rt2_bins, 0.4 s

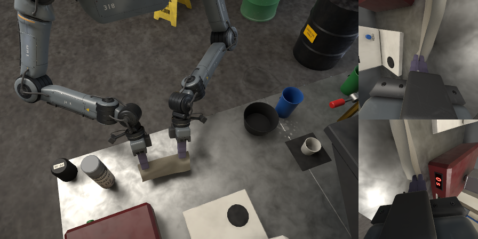R 502 -122 112, 61 -3 -79, 79 -4 61, 3. L 509 24 115, 60 -21 -77, -79 4 -62, 3. Base. Camera 848 -74 1016, -47 13 -87, 32 95 -3

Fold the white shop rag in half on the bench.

0 127 129 116 128 120 128 242 127 128 116 128 121 128 242 128 128 128
